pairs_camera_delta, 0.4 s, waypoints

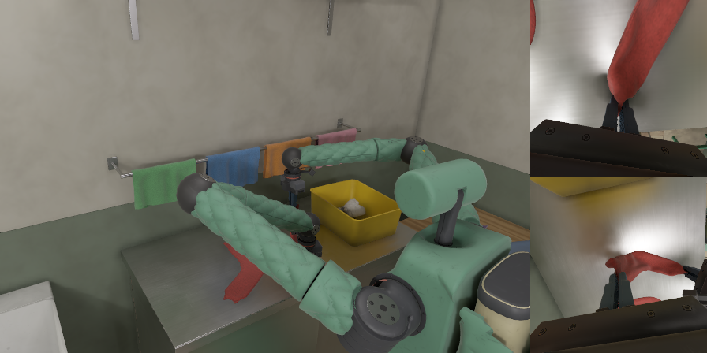R 116 115 1663, 3 90 44, 54 35 -77, 4. L 150 363 1519, -3 91 41, 97 -8 25, 6. Base. Camera 948, 3 -92 -40

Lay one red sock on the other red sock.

R: position x=+7 y=+4 z=-5 rotation rx=+0.0 ry=+0.0 rz=+0.0 grip=+3 | L: position x=+8 y=+5 z=-11 rotation rx=-0.9 ry=+0.3 rz=+0.1 grip=+1 | base forward=+0 left=+0 turn_left=+0.0
